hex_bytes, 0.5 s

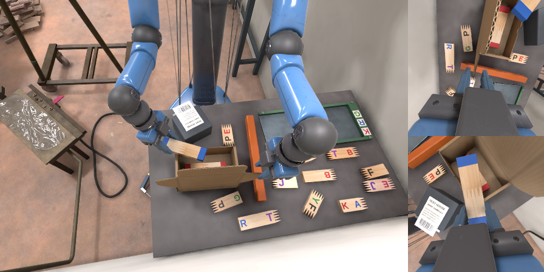R -87 660 280, 43 89 -14, -32 0 -95, 41. L 187 595 176, -19 98 -2, -10 0 100, 26. Base. Camera 1662, 3 90 43, 100 -3 0

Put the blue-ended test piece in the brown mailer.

A8B8DBAA19BE70A45DABC800800800800800800B90800800800
